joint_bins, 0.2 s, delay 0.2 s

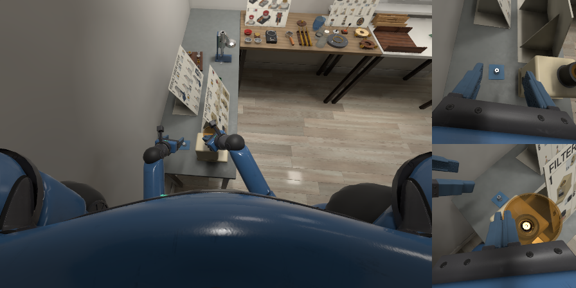R joints -28 -8 114 18 -64 156, 447 53 279, 44 55 -71, 78 -63 0, 4. L joints 7 -21 120 14 -56 160, 459 220 251, 70 -11 -71, -16 -99 0, 72. Torso joints 845. Base. Camera 91 1 988, 42 0 -91, 1 -100 0

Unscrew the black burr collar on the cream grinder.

128 129 134 127 121 131 11 123 131 128 124 122 132 195 128 128 128 128
